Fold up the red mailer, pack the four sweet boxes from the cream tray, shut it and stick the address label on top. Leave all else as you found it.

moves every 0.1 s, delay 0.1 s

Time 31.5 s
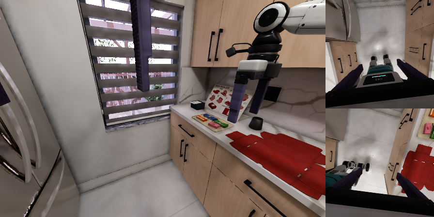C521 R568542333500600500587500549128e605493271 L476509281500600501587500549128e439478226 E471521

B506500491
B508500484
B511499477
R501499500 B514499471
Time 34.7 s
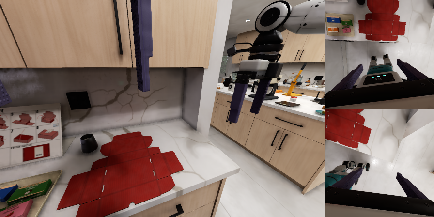C521 R568542333500600500587500549128e606493271 L476509281500600500587500549128e439478226 E471521

B522499457
B519500463
L499500499 B516500469
B512500474
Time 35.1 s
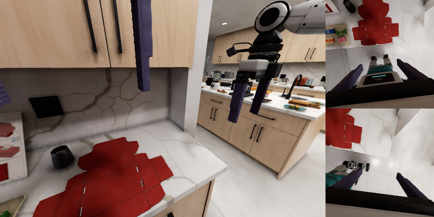C521 R568542333500600500587500549128e606493271 L476509281500600500587500549128e439478226 E471521

R500500500 B509500480
B506500487
R499500500 L499500499 B504500494
R499500500
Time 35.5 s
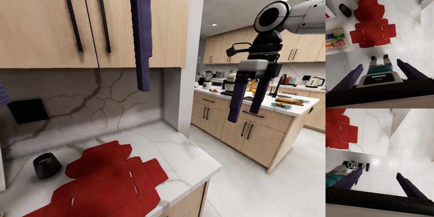C521 R568542333500600500587500549128e606493271 L476509281500600500587500549128e439478226 E471521

hold
hold
hold
hold
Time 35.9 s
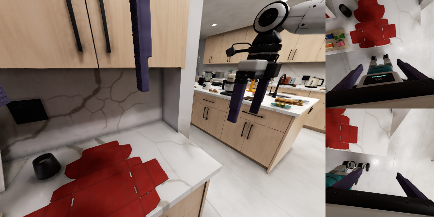C521 R568542333500600500587500549128e605493271 L476509281500600500587500549128e439478226 E471521

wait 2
L503501500500499499500
L507502501500499496500
L511502502500498494500
L515503502499497492500
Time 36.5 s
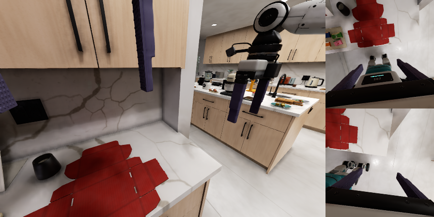C521 R568542333500600500587500549128e605493271 L478510281504600501586496550128e438478226 E471521

L519503502499496489500
L524502502498494486500
L528500500497493484500
L531497499496492482500
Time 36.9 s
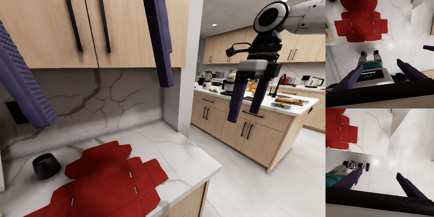C521 R568542333500600500587500549128e606493271 L489511281525597499579481558128e434480228 E471521

L535493497493491480500e484509508
L537488495490489477500e482511510
L538482494488487475500e480511507
L537475492485486474500e480511507
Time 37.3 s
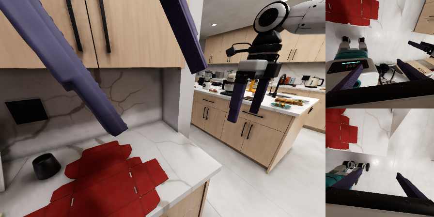C521 R568542333500600500587500549128e605493271 L505506280556583493559467574128e426484231 E471521

L534467490480486473500e479513507
L530462490476486473500e479514507
L523459490472486475500e479514506
L515458491468486477500e478515505
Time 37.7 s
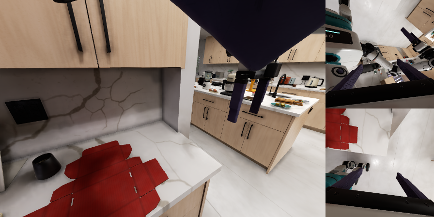C521 R568542333500600500587500549128e605493271 L518490275585551485528480594128e418489234 E471521

L508460492465487480500e479515504
L502465494462489484500e481514502
L498471496459491487500e482512500
L496476499457492489500e483512499
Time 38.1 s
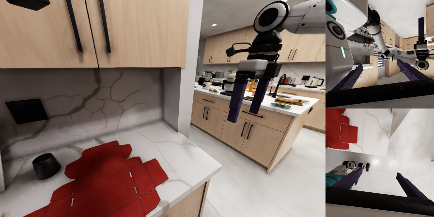C521 R568542333500600500587500549128e605493271 L520476273596521482513524596128e411494235 E471521

L494477502455493490500e483512498
L491475508452494489500
L487472517449493486500
L482471531444491483500
